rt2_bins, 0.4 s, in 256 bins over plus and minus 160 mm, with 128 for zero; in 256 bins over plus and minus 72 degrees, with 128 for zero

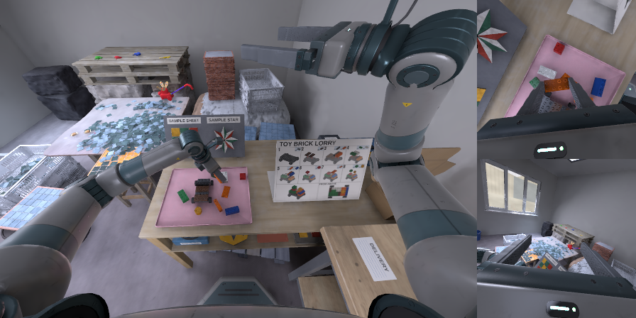R 552 -61 630, 64 76 -7, 77 -64 9, 128. L 590 92 110, 20 -26 -94, -79 -61 0, 62. Head 0 47. Camera 136 0 711, 68 0 -74, 0 -100 0

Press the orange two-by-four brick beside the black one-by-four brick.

0 128 128 128 128 128 128 0 132 159 134 128 128 184 151 128 128
